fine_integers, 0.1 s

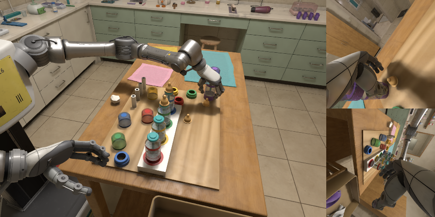R 619 -149 1052, 90 10 -42, -18 97 -16, 78, tips 11 4 134, 25 98 136, 6 98 135, -11 99 131. L 820 463 938, 3 24 -97, -99 13 0, 49, tips 13 -18 134, 26 -83 135, 6 -84 135, -11 -43 71. Base. Camera 858 -357 1499, -24 73 -64, 94 33 2
61874,-14949,105243,-2860,19868,-402,7781,1099,420,13390,2459,9805,13553,638,9837,13528,-1125,9879,13129,81968,46274,93800,-19489,22140,2415,4928,1323,-1803,13407,2604,-8317,13503,643,-8385,13492,-1076,-4349,7116,0,0,0

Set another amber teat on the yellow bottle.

61889,-14917,105235,-2860,19869,-401,7764,1142,385,13393,2454,9741,13556,640,9764,13529,-1130,9913,13130,81971,46262,93391,-19492,22144,2415,4883,1315,-1909,13407,2600,-8272,13498,641,-8372,13490,-1077,-4381,7048,-1,3,-2
